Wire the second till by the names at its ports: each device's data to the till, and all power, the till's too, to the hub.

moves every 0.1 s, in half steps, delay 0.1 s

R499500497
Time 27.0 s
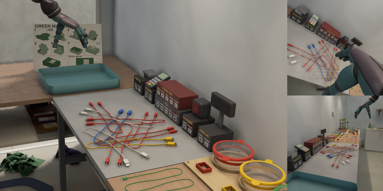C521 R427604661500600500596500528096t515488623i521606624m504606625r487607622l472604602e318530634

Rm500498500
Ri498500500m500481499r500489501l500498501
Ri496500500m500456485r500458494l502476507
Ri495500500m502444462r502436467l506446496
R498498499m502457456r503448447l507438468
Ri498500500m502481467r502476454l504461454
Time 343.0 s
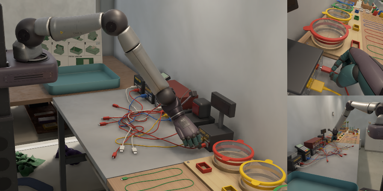C521 R559691620539591516537501407000t515537623i517555624m506544568r490540560l479540554e473575636

Rt500503500i500498500
Ri500498499l500501499
Rt501504499i500497499r499501499
hold
Rt501504499
R500494504497506501500m500500501r500500501l500500501
R504488517495518507500m500500502r500500502l500500502
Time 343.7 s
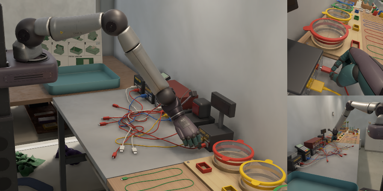C521 R559691620539591516536501407000t515537623i517554624m506544565r490542558l479541552e473575636

R508488524496524509500l500499502
R507492526499522504500m500500502r500500502
R509498521502512494500l501499501
R511504515503500486500i501495499m500500502l501500501
R513504509504492489500r500500501e504504517
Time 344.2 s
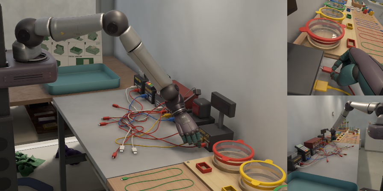C521 R559690621539592509524499403000t513539623i516556625m507544568r490541561l479540555e474576639

R516498508503486499500t503502500i501493498l500500501
R517492511499490508500t503504499i501492497
R518488513497498514500t504505499i502491497
R516490519498506510500t504506498i502489496m500500499
R512496520500510500500t504507498i502488496r500500499l501500499
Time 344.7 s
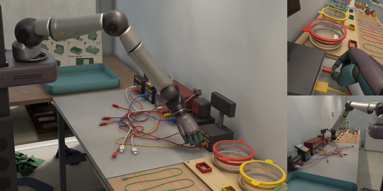C521 R560690621536593510527499404000t512540623i516557625m507544569r490541561l478540556e474577640

R507504516504506489500
R506506513505498482500t504508497i503487495m500500499
R506506511505492487500
R509502510503490499500t504507498i502487496m500500499r500500499l500501499
R510500512500492504500t503501500i501493498
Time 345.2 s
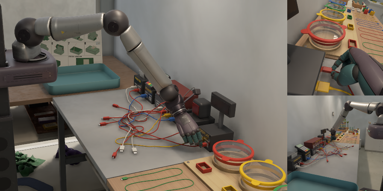C521 R560690622541591510525499403000t513541622i517557625m507544568r490541561l479540555e475576642

R510500512500496506500m500500501r500500501l500500501
hold
R508502514502500501500t503503499i501492497
Rt503504499i501490497
Rt504505499i502489497
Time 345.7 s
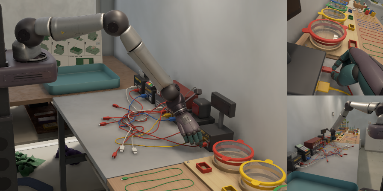C521 R560690622538592509526499403000t512540622i516557625m507544569r490541561l479540556e474576641

Rt504506498i502488496r500500499
Rt504507498i502487495m500500499l500500499
R508502512t504508498i503486495
R504500506t504507498i502488496
R500500500t503504499i501491497m500500501l501500500
R500500500t503500500i501495498m500500502r500500502l501500502
Rt503494501i500502500m500499504r500499503l501499503
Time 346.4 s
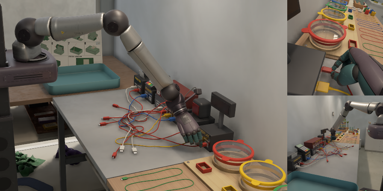C521 R560690621538592510526500403000t513540623i516556625m507544568r490541561l479540555e474576641

Rt502490501i499508500m500499504r500499505l500498503
Rt502490501i499508500m500499504r500499503l500499503
Rt502492501i499508500m500500502r500500502
Rt500497500i499504500r500500501
Ri500501500m499501501
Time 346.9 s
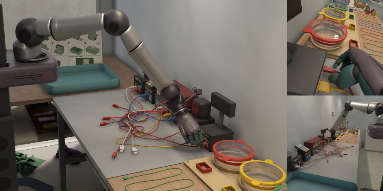C521 R561690622538592511527500404010t515529624i515565625m507543574r490540565l479538559e474576641

R494494498t500501500i500499500
R489484496
R479470492
R461454485500504500500
R441448481500508500500
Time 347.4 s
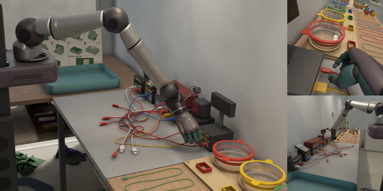C521 R559687621538592510526500404010t515529624i515565625m506544574r490540566l479539559e474573640

R432458487500522500500
R430476499500534500500
R433492506500544500500
R436500510500546500500t500496500i500503500
R438502510500548500500
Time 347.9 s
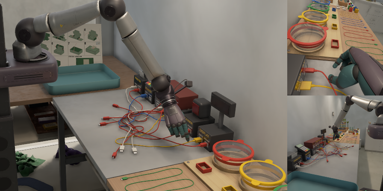C521 R546681619540592503506500400010t515529624i515565625m506544574r490540566l479539559e471562642

R438500510498548499500
R438500510498548499500
R438500510498548499500
R440502511500548500500
R440502511500548500500
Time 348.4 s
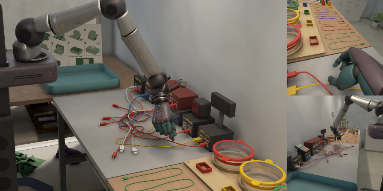C521 R533681620539591488472500404015t515526624i515567625m506544575r490540566l479539559e471562646

R440502511500550500500e503506514
R441500509500550500500
R441500509500548500500
R441500509500548500500
R441502509500548500500
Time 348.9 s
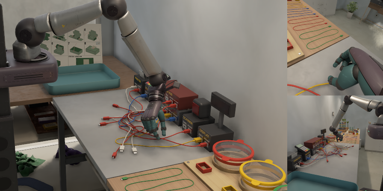C521 R520682622533591475440500420015t515526624i515568625m506544575r490540566l479539559e472562648

R441502509500548500500
R441502509500548500500
R441500507500548500500
R441502507500548500500
R441502507500548500500
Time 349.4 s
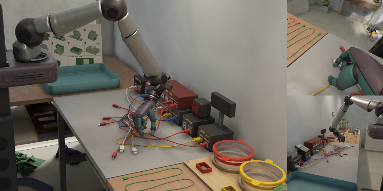C521 R508682624523591465416500446015t515526624i515568625m506544575r490540566l479539559e472563646

R441502509499548502500
R443500510499550502500
R443500508500550500500
R444500506498548499500
R444500506498546499500
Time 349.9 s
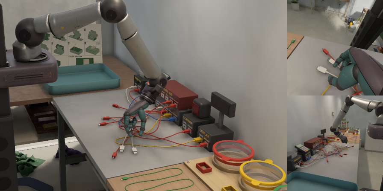C521 R495683625509591459402500479015t515526624i515568625m506544575r490540566l479539559e471564642

R446500507500544500500
R455500506500536500500
R466500504500526500500
R480500501500516500500
R491500501
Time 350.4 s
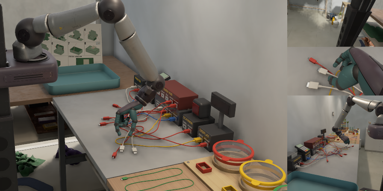C521 R486683626498590457400500505015t515526624i515568625m506544575r490540566l479539559e470564637

hold
hold
R498504482502500501500
R499512463504498501500t500505499i500496499m500500498r500500499
R501520436504498500500t500500501i500501500m500500499r499500500
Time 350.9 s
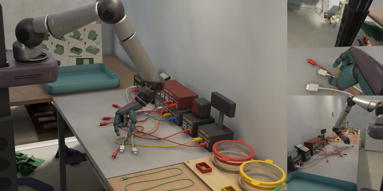C521 R485684625497591458400500508015t515526624i515567625m506544575r490540566l479539559e470564636

R502528423506498500500t500504500i500497500
R501536430504498500500t501507499i501494499m500499497r500500498l500501498
R499542448504498500500t500502499i500499500m500499500r501500500l500501500
R494538472t500498500i499502500m500500501r500500501
R488532491i499504501
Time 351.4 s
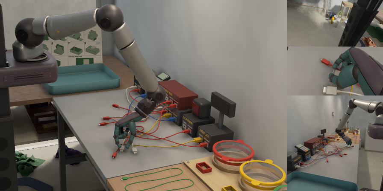C521 R486691612497592461400499506007t516531623i516563624m506543572r490540565l478539559e470569629

R486518508
R485510518
R491502524
R494500528
R499500530
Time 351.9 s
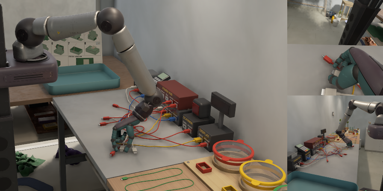C521 R484694614497592462400499506012t515528624i515566625m506544574r490540566l478540559e470572628

R499500530i499500500
R502500529
R501500526e507500522
Re506502517
hold
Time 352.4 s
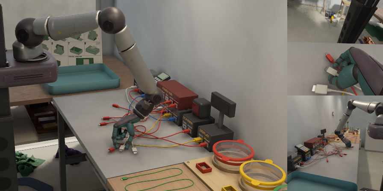C521 R484694620497592462400499506012t515528624i515566625m506544574r490540566l478540559e471572631

R499500504
hold
hold
R499500502
R499500504t500504500i500495500
